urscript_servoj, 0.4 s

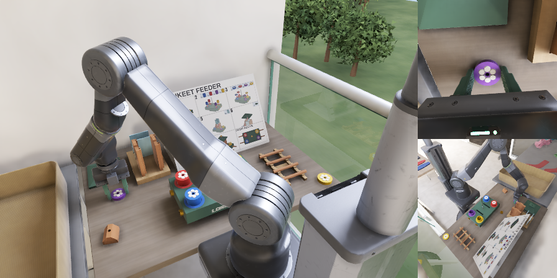R joints -39 56 80 0 44 39, 523 293 14, 0 0 -100, 0 -100 0, 50. Torso joints 470. Base. Camera -294 258 738, 76 -31 -57, -41 -91 -6
servoj([-0.6832, 0.9774, 1.3975, -0.0017, 0.7636, 0.6854])
rq_move(140)
set_torso([0.470])
set_base([0.000, 0.000, 0.0000])

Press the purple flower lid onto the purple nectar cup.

servoj([-0.6831, 0.9316, 1.4135, -0.0019, 0.7949, 0.6854])
rq_move(163)
set_base([0.000, 0.000, 0.0003])
